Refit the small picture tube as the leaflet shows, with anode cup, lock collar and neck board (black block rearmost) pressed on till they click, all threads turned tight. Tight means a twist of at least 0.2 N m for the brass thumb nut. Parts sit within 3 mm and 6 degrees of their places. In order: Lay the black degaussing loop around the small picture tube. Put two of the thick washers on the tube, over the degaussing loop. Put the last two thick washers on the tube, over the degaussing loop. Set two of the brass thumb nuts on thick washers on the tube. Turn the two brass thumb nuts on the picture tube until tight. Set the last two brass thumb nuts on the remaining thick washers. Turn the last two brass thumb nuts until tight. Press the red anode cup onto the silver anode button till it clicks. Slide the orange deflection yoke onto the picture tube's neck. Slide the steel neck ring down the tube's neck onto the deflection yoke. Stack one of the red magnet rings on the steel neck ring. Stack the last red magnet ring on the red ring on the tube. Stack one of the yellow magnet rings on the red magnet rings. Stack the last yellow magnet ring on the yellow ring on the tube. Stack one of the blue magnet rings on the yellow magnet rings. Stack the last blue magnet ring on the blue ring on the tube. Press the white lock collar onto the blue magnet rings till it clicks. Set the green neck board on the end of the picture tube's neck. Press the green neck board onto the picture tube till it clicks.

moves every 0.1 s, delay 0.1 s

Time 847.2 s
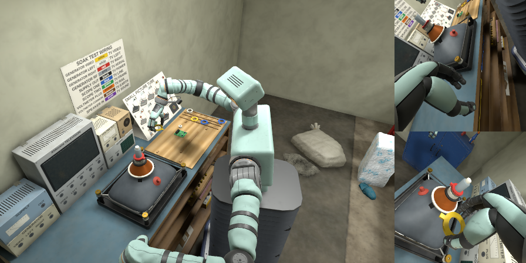C539 R452690500501600500438500421042t513511604i521566605m506565605e499677572 L458725365501600500522500403036t513485604i520437606m506436605e532679334

R475486453
R475491452
R477495454e479497451
R482500463
R488504474
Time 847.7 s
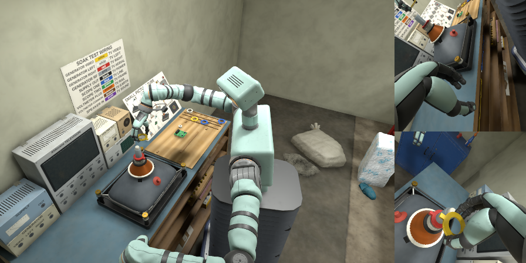C539 R439686476500600500438500422042t513511604i521566605m506565605e489673552 L458725365501600500522500403036t513485604i520437606m506436605e532679334

R494502487
hold
hold
hold
R502507500500498500500
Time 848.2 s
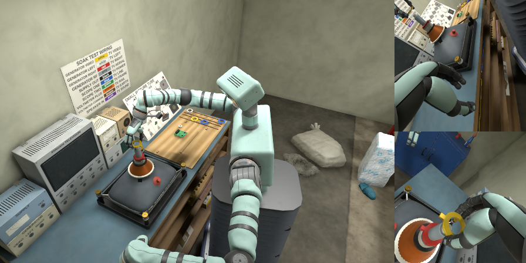C539 R436687469499600499438499422042t513511604i521566605m506565605e486673544 L458724365500600500522500403036t513485604i520437606m506436605e532679334

R502514500501496499500
R501514501
R501512501
R502512501
R502513501
